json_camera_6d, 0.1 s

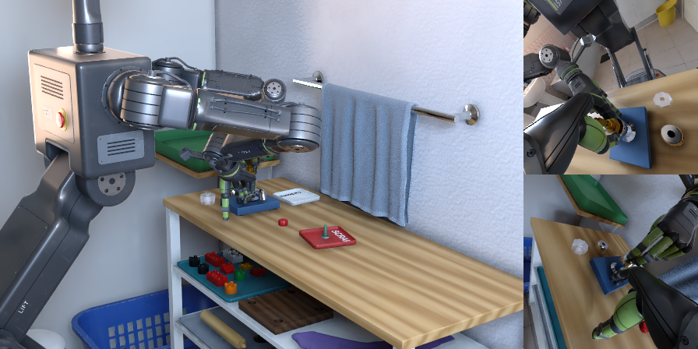R -71 85 2049, 3 93 36, 36 -35 86, 92, tips 15 -7 124, 24 101 125, 7 99 125, -10 40 66, -22 39 60. L -32 -9 2126, 0 96 29, 50 -25 83, 28, tips 13 -28 124, 24 -71 125, 6 -72 124, -10 -43 56, -22 -42 51. Base. Camera 681, 0 -96 -28
{"right": {"position": [-0.071, 0.085, 2.049], "rotation": [-0.931, -0.103, 0.350, 0.363, -0.347, 0.865], "gripper": 0.092, "thumb": [0.015, -0.007, 0.124], "index": [0.024, 0.101, 0.125], "middle": [0.007, 0.099, 0.125], "ring": [-0.010, 0.040, 0.066], "little": [-0.022, 0.039, 0.060]}, "left": {"position": [-0.032, -0.009, 2.126], "rotation": [-0.864, -0.144, 0.482, 0.503, -0.251, 0.827], "gripper": 0.028, "thumb": [0.013, -0.028, 0.124], "index": [0.024, -0.071, 0.125], "middle": [0.006, -0.072, 0.124], "ring": [-0.010, -0.043, 0.056], "little": [-0.022, -0.042, 0.051]}, "base": [0.000, 0.000, 0.000]}

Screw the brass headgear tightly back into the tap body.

{"right": {"position": [-0.071, 0.098, 2.048], "rotation": [-0.929, -0.110, 0.352, 0.369, -0.298, 0.880], "gripper": 0.089, "thumb": [0.015, -0.007, 0.124], "index": [0.024, 0.101, 0.125], "middle": [0.006, 0.094, 0.127], "ring": [-0.010, 0.040, 0.065], "little": [-0.021, 0.039, 0.060]}, "left": {"position": [-0.032, -0.008, 2.126], "rotation": [-0.864, -0.145, 0.482, 0.503, -0.248, 0.828], "gripper": 0.041, "thumb": [0.015, -0.018, 0.124], "index": [0.024, -0.073, 0.125], "middle": [0.006, -0.075, 0.124], "ring": [-0.010, -0.041, 0.062], "little": [-0.022, -0.040, 0.056]}, "base": [0.000, 0.000, 0.000]}
